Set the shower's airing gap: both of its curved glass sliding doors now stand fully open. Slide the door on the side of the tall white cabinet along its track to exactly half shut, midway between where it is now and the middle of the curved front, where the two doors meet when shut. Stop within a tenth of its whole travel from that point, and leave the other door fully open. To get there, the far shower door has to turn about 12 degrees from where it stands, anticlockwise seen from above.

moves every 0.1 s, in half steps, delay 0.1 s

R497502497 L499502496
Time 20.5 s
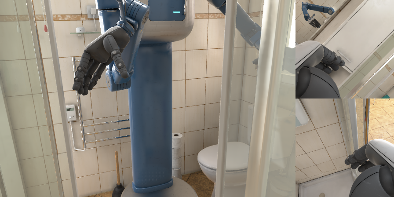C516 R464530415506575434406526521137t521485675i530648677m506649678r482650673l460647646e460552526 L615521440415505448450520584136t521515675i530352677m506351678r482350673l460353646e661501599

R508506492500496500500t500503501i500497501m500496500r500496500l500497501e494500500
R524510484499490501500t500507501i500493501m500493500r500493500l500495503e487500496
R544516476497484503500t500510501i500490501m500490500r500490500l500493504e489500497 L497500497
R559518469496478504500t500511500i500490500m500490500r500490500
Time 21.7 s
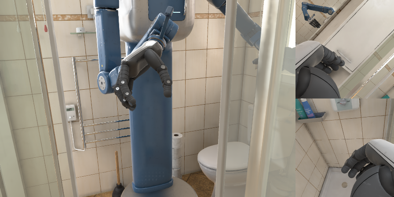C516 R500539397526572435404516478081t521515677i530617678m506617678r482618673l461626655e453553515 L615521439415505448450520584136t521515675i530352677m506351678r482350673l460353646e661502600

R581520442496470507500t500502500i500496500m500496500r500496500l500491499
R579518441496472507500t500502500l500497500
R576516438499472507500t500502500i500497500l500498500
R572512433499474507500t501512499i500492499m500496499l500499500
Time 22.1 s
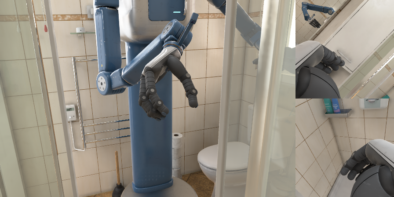C516 R521543384535572440410508457067t521522677i530610678m506610678r482611673l461615655e454552504 L615521440415505448450520584136t521515675i530352677m506351678r482350673l460353646e661501600

R568510426499474507500t499500500i500499500m500499500
R562506421497476508500t500498500i500502500
R548502424497482506500e518482431
R535500436499486504500m500501500
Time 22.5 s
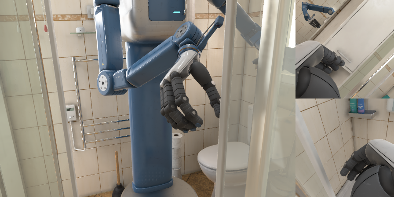C516 R536545369540574446419501442063t521524676i530609678m506609678r482611673l461613655e459549489 L615521439415505448450520584136t521515675i530352677m506351678r482350673l460353646e661501600

R525502449499490501500
R523500458
R517500466
R511500475
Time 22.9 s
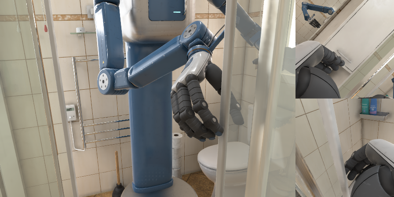C516 R542545359542575448422500437065t521523676i530610678m506610678r482611673l461613655e461546479 L615521440415505448450520584136t521515675i530352677m506351678r482350673l460353646e661501600

R506502483
hold
hold
hold
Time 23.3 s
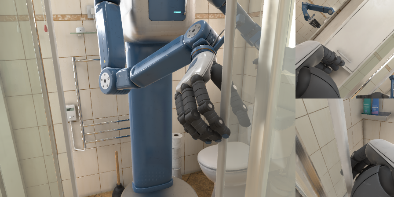C516 R543545357542574448422500438065t521523676i530610678m506610678r482611673l461613655e464545477 L615521439415505448450520584136t521515675i530352677m506351678r482350673l460353646e661501600

hold
hold
R497506494
hold
hold
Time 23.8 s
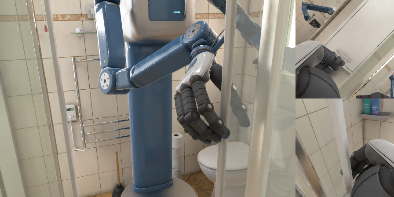C516 R543545356542574448422500438065t521523676i530610678m506610678r482611673l461613655e463545477 L615521440415505448450520584136t521515675i530352677m506351678r482350673l460353646e661501600

R497502497
hold
Rt500501500i500498500m500499500r500499500l500498500
R494504497t500505500i500495500m500495500r500495500l500495500
R490504496t500508500i500492500m500492500r500492500l500492500
Rt500511500i500490500m500490500r500490500l500490500
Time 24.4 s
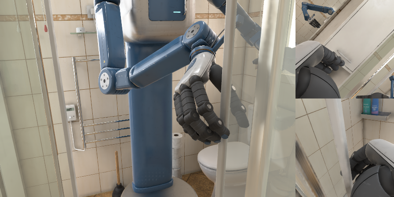C516 R542545356542574448422500438059t522526677i530606678m506606678r482608673l461610655e463545477 L615521440415505448450520584136t521515675i530352677m506351678r482350673l460353646e661501600

R496502496t500510500i500495500m500495500r500494500l500495500
Rt500503500i500495500m500495500r500495500l500495500
Rt500503500i500496500m500496500r500496500l500496500
Ri500497500m500499500
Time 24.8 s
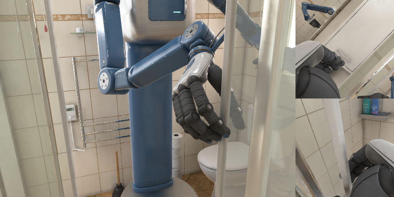C516 R542545356542574448422500438041t522536677i530598678m506598678r482599673l461601655e463545477 L615521440415505448450520584136t521515675i530352677m506351678r482350673l460353646e661501600

Rt500499500m500499500r500499500l500499500
Rt500502500i500497500m500497500r500497500l500497500
Rt500504500i500495500m500495500r500495500l500495500
Ri500494500m500495500r500495500l500495500
Rt500505500i500494500m500495500r500495500l500495500
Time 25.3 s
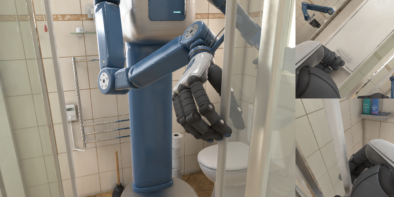C516 R542545356542574448422500438034t522538677i530593678m506594678r482594673l461596655e463545477 L615521440415505448450520584136t521515675i530352677m506351678r482350673l460353646e661501600

Rt500504500i500494500m500495500r500495500l500495500
Rt499504500i500494500m500495500r500495500l500495500
Rt499504500i500494500m500495500r500495500l500495500
Rt500504500i500494500m500495500r500495500l500495500
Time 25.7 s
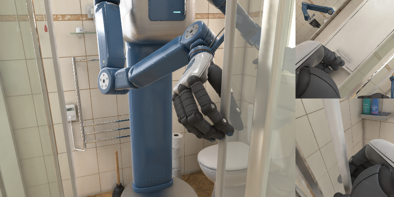C516 R542545356542574448422500438022t522543677i530585678m506588678r482587673l461590655e463545477 L615521440415505448450520584136t521515675i530352677m506351678r482350673l460353646e661501600

Rt500505500i500494500m500495500r500495500l500495500
Rt500505500i500499500m500500499r500495500l500495500
Rt500505500i500500499m500501499r500495500l500495500
Rt500505500r500495500l501495500
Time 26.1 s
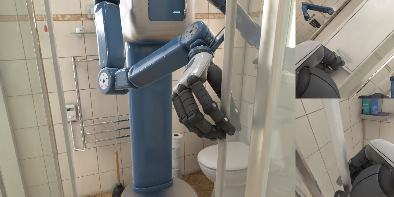C516 R542545356542574447422500438013t521548677i530581679m506584679r482582673l460584655e462545477 L615521439415505448450520584136t521515675i530352677m506351678r482350673l460353646e661501600

Rt500505500r500499500l501495500
Rt500505500
Rt501509497i500495498m500498499r500499499l500503500
Rt502519492i499488496m500495498r500496498l500504500
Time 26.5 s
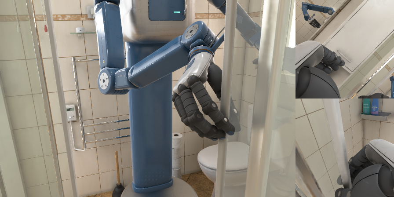C516 R542545356542574448422500438009t522553677i530582678m506586678r482579673l461577655e462545477 L615521440415505448450520584136t521515675i530352677m506351678r482350673l460353646e661501600

Rt502521492i499487496m500494498
R496502501m500494498
R490502513500498500500t501519493r501497499
R480502525501494499500t501520492i499487495
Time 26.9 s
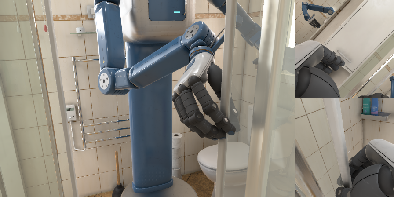C516 R542545356542574447422500438005t523556676i530581678m506584677r482578672l461581655e463545477 L615521439415505448450520584136t521515675i530352677m506351678r482350673l460353646e661501600

R469502542501490499500t501523490i499485494m500493497
R460500551501488499500t501526489i499484494m501492497r501496499
R455500557501488499500t501528488i499483493
R455502557501488499500
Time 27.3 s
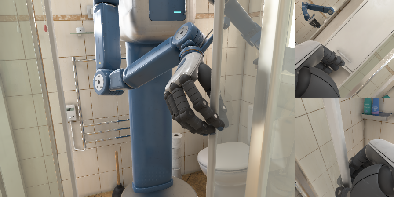C516 R538545362544574449425499434005t523556676i529580678m505584677r482578672l461581655e455548483 L615522439415505448450520584136t521515675i530352677m506351678r482350673l460353646e661501600

R453502555501486499500 L499502496
R452500554501486499500e429502537
R453500550501488499500
R458500542501488499500
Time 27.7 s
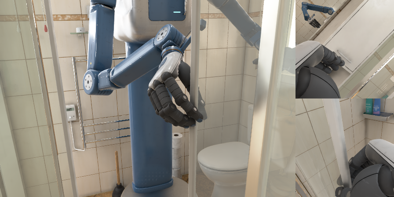C516 R530545374548574453431499428005t523556676i530580678m506584677r483578673l461581655e440549492 L615521439415505448450520584136t521515675i530352677m506351678r482350673l460353646e661501600

R465500533501490499500
R473500521501492499500
hold
R493502499
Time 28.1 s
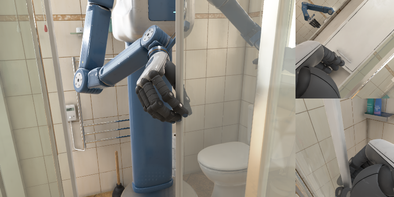C516 R522545383551574456435499424005t523556676i529580678m506584677r483578673l461581655e429548498 L615521440415505448450520584136t521515675i530352677m506351678r482350673l460353646e661501600

Rt500528489i499484494
hold
R494500497t500517494i500490497m500496498r500498499
Rt500503499i500498500m500499500r500499500
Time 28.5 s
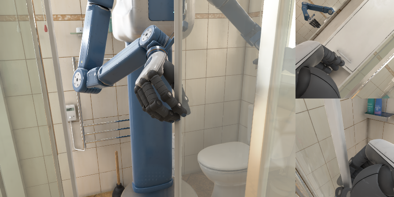C516 R521545384551574457436499423005t523556676i529580678m506584677r483578673l461581655e428548498 L615522439415505448450520584136t521515675i530352677m506351678r482350673l460353646e661501600

R496498496t500500499i500501500m500501500r500501500
Rt500500499l500501500
R497498497t500501499i500501499m500501499r500502500l500502500
R497498497t500501500i500501500m500502500r500502500l500502500
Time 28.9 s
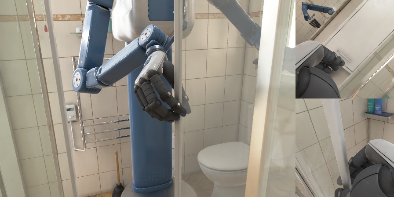C516 R521545384551574457436500423009t523553676i530581678m506585677r482578672l461582655e428548498 L615521439415505448450520584136t521515675i530352677m506351678r482350673l460353646e661501600

R497498497t500498500i500504500m500504500r500505500l500505500
R496500499t499491500i500508500m500508501r500511500l500510500
R493500504t499485499i500511500m500510500r500514500l500513500
R484500513t499484500i500512500m500512500r500512500l500511500
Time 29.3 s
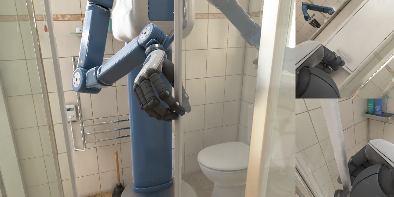C516 R521544384552574457437500423016t523550676i530585678m506589677r482584672l461588655e428548497 L615522439415505448450520584136t521515675i530352677m506351678r482350673l460353646e661501600

R472500525t499487500i500512500m500512500r500512500l500512500
R458502542t500490501i500512501m500511501r500512500l500512500
R449504559t500490501i500511501m499511501r500512500l500512500
R448506572t500490500i500511500m499511500r500511500l500511500
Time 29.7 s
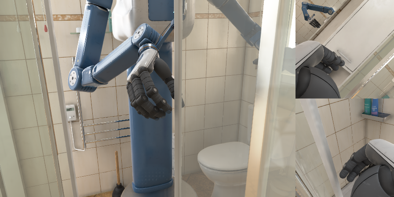C516 R516543390552574457437500423050t521532676i530601678m506604678r482601672l461604655e422547503 L615522439415505448450520584136t521515675i530352677m506351678r482350673l460353646e661501600

R459506575t500489500i500511500m500511500r500511500l500510500
R475506565t500491500i500509500m500508500r500509500l500508500
R490506547t500494500m500504500l500505500
R497504520m500500499
